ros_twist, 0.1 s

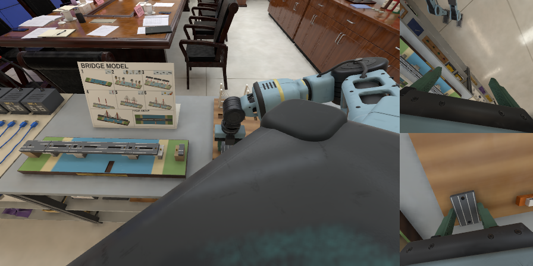R 343 -363 834, -5 2 -100, -66 -75 2, 50. L 358 303 1181, 0 0 -100, 0 100 0, 110. Base. Head -38 51. Camera 124 -47 1392, 50 -39 -78, -61 -79 0

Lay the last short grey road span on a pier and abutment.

right_twist: {linear: {x: 0.000, y: 0.000, z: 0.000}, angular: {x: 0.00, y: 0.00, z: 0.00}}
right_gripper: {position: 0.039}
left_twist: {linear: {x: 0.000, y: 0.000, z: 0.000}, angular: {x: 0.00, y: 0.00, z: 0.00}}
left_gripper: {position: 0.110}
cmd_vel: {linear: {x: 0.000, y: 0.000}, angular: {z: 0.00}}
head: {pan: 0.00, tilt: 0.00}
